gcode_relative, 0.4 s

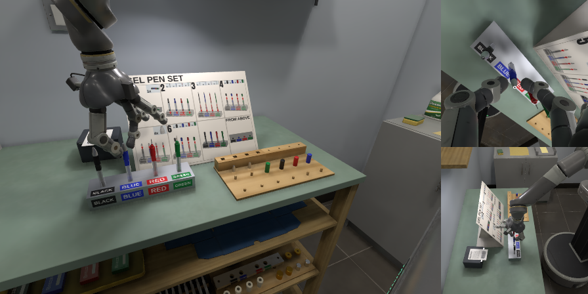R 681 81 146, 4 -8 -100, 50 -86 9, 20, tips 0 -22 176, 30 125 157, 0 21 178, -30 125 157. Camera 169 194 389, 69 -56 -46, -62 -79 3

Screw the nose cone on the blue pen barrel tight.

G91 G1 X-0.1 Y0.3 Z0.1 A0.1 B-0.2 C46.5 S19.3
